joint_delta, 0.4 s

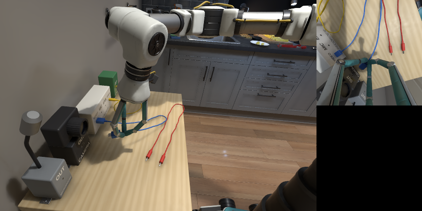R joints 85 23 -84 82 -106 87 115, 613 -11 78, 19 -1 -98, -54 84 -11, 3, tips 0 -12 199, -1 1 198, -9 5 198. Torso joints 363. Camera 481 338 445, 9 -81 -58, -99 -15 6

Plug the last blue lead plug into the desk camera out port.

R485428501421430467678497t500507498i490493495m508495497
